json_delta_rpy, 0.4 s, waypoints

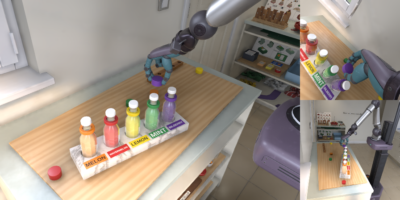R 507 110 1067, 0 0 -100, 98 19 0, 31, tips 15 22 124, 24 68 125, 6 69 125, -10 42 56, -22 42 51. Base. Camera 86 649 1491, 51 -62 -60, -73 -68 7

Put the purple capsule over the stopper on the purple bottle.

{"arm": {"position": {"x": -34.6, "y": -46.6, "z": -15.2}, "rotation": {"roll": -0.1, "pitch": 0.3, "yaw": -3.2}, "grip": 0.17, "thumb": {"thumb_x": 3.0, "thumb_y": 19.0, "thumb_z": -4.0}, "index": {"index_x": -1.5, "index_y": -9.3, "index_z": -2.1}, "middle": {"middle_x": 0.5, "middle_y": -9.3, "middle_z": -3.1}, "ring": {"ring_x": 0.0, "ring_y": 1.0, "ring_z": 0.0}, "little": {"little_x": 0.3, "little_y": 0.0, "little_z": -0.1}}, "base": {"forward": -0.1, "left": 0.0, "turn_left": 0.0}}
